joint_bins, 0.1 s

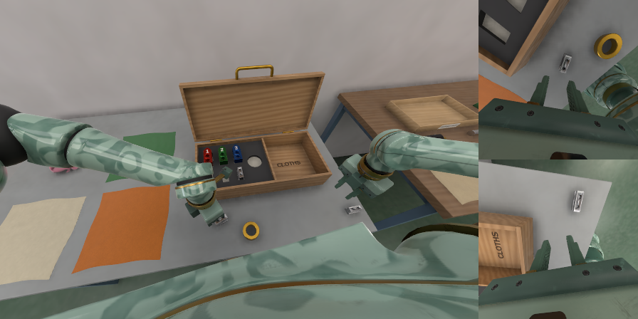R joints 87 99 -112 135 93 -81 138, 248 -402 116, 0 1 -100, -97 -25 0, 33. L joints 94 12 -118 121 -128 79 -159, 289 30 101, 0 0 -100, -93 -37 0, 36. Torso joints 386. Base. Head -14 54. Camera 120 -18 593, 56 -14 -81, -25 -97 0

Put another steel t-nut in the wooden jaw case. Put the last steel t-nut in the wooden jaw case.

130 137 121 122 126 134 123 75 125 124 127 124 127 127 127 83 129 128 128 128 128 128
